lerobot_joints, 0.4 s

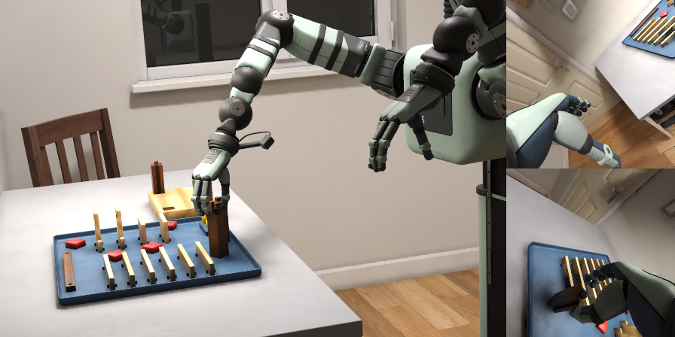R joints 121 28 46 98 30 2 -45, 579 -113 108, 1 0 -100, 90 44 1, 44, tips 13 11 105, 20 67 106, 5 68 106, -8 33 56. L joints 156 -13 -59 121 -56 -13 -14, 437 353 266, 0 0 -100, -100 0 0, 81, tips 13 10 103, 18 -89 104, 3 -89 105, -11 -90 102. Torso joints 683. Base. Camera 1152 1436 554, -38 -90 -22, -91 41 -7
{"right_j1.pos": 121.1, "right_j2.pos": 27.6, "right_j3.pos": 46.0, "right_j4.pos": 97.5, "right_j5.pos": 30.4, "right_j6.pos": 2.5, "right_j7.pos": -45.1, "right_grip.pos": 54, "right_thumb_x.pos": 12.9, "right_thumb_y.pos": 11.1, "right_thumb_z.pos": 104.7, "right_index_x.pos": 20.2, "right_index_y.pos": 67.5, "right_index_z.pos": 105.5, "right_middle_x.pos": 5.5, "right_middle_y.pos": 67.6, "right_middle_z.pos": 105.6, "right_ring_x.pos": -8.5, "right_ring_y.pos": 33.4, "right_ring_z.pos": 55.6, "left_j1.pos": 155.6, "left_j2.pos": -13.1, "left_j3.pos": -59.0, "left_j4.pos": 120.6, "left_j5.pos": -56.0, "left_j6.pos": -12.6, "left_j7.pos": -13.6, "left_grip.pos": 100, "left_thumb_x.pos": 12.6, "left_thumb_y.pos": 10.3, "left_thumb_z.pos": 103.3, "left_index_x.pos": 17.7, "left_index_y.pos": -89.0, "left_index_z.pos": 104.3, "left_middle_x.pos": 3.4, "left_middle_y.pos": -89.5, "left_middle_z.pos": 105.3, "left_ring_x.pos": -10.5, "left_ring_y.pos": -90.1, "left_ring_z.pos": 102.1, "t1.pos": 682.6, "forward.pos": 0.0, "left.pos": 0.0, "turn_left.pos": 0.0}

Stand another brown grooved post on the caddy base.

{"right_j1.pos": 119.0, "right_j2.pos": 27.3, "right_j3.pos": 45.1, "right_j4.pos": 97.2, "right_j5.pos": 28.7, "right_j6.pos": 4.2, "right_j7.pos": -45.7, "right_grip.pos": 55, "right_thumb_x.pos": 12.9, "right_thumb_y.pos": 10.3, "right_thumb_z.pos": 105.0, "right_index_x.pos": 20.2, "right_index_y.pos": 67.7, "right_index_z.pos": 105.5, "right_middle_x.pos": 5.4, "right_middle_y.pos": 67.8, "right_middle_z.pos": 105.6, "right_ring_x.pos": -8.5, "right_ring_y.pos": 33.5, "right_ring_z.pos": 54.9, "left_j1.pos": 155.7, "left_j2.pos": -13.1, "left_j3.pos": -59.0, "left_j4.pos": 120.7, "left_j5.pos": -56.0, "left_j6.pos": -12.6, "left_j7.pos": -13.6, "left_grip.pos": 100, "left_thumb_x.pos": 12.6, "left_thumb_y.pos": 10.3, "left_thumb_z.pos": 103.3, "left_index_x.pos": 17.7, "left_index_y.pos": -89.0, "left_index_z.pos": 104.3, "left_middle_x.pos": 3.4, "left_middle_y.pos": -89.5, "left_middle_z.pos": 105.3, "left_ring_x.pos": -10.5, "left_ring_y.pos": -90.1, "left_ring_z.pos": 102.1, "t1.pos": 682.7, "forward.pos": 0.0, "left.pos": 0.0, "turn_left.pos": 0.0}
